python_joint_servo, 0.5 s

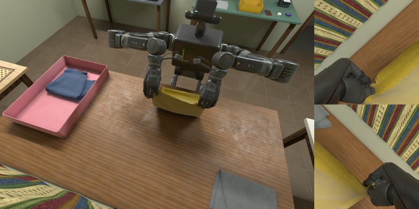R joints 122 43 -84 110 82 -86 60, 500 -132 266, 0 0 -100, 99 15 0, 0, tips 8 60 114, 21 51 125, 3 67 129, -12 81 122, -27 83 109. L joints 126 38 -88 109 83 -85 67, 499 101 267, 0 -1 -100, -100 10 0, 0, tips 19 -38 125, 21 -53 126, 3 -50 127, -13 -47 121, -28 -49 109. Torso joints 186. Base. Camera 972 16 870, -55 -16 -82, -31 95 2
right.servo_j([2.136, 0.749, -1.459, 1.928, 1.424, -1.505, 1.047])
right.gripper.move(0.000)
right.move_thumb(0.008, 0.060, 0.114)
right.move_index(0.021, 0.051, 0.125)
right.move_middle(0.003, 0.067, 0.129)
right.move_ring(-0.012, 0.081, 0.122)
right.move_little(-0.027, 0.083, 0.109)
left.servo_j([2.206, 0.661, -1.541, 1.908, 1.440, -1.482, 1.171])
left.gripper.move(0.000)
left.move_thumb(0.019, -0.038, 0.125)
left.move_index(0.021, -0.053, 0.126)
left.move_middle(0.003, -0.050, 0.127)
left.move_ring(-0.013, -0.047, 0.121)
left.move_little(-0.028, -0.049, 0.109)
torso.move(0.186)
base.move(0.000, 0.000, 0.000)

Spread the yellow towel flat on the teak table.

right.servo_j([2.063, 0.749, -1.488, 1.897, 1.370, -1.452, 1.022])
right.move_thumb(0.022, 0.081, 0.097)
right.move_index(0.019, 0.028, 0.113)
right.move_middle(0.004, 0.054, 0.125)
left.servo_j([2.134, 0.645, -1.573, 1.860, 1.387, -1.433, 1.145])
left.move_thumb(0.022, -0.084, 0.097)
left.move_index(0.018, -0.023, 0.111)
left.move_middle(0.006, -0.034, 0.118)
left.move_ring(-0.013, -0.046, 0.121)
